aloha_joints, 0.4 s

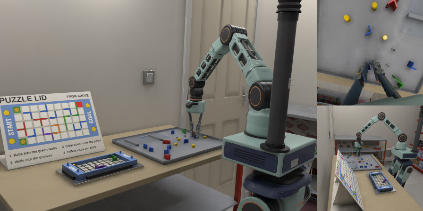R joints 27 46 9 91 -10 44 -133, 537 -196 34, -1 -1 -100, 87 48 -1, 18. Torso joints 423. Base. Camera -516 1041 459, 73 -67 -17, -67 -74 3
[0.475, 0.799, 0.157, 1.596, -0.175, 0.765, -2.314, 0.13, 0.423, 0.000, 0.000, 0.000]

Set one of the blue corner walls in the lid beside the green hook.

[0.475, 0.801, 0.157, 1.596, -0.175, 0.764, -2.314, 0.00, 0.423, 0.000, 0.000, 0.000]
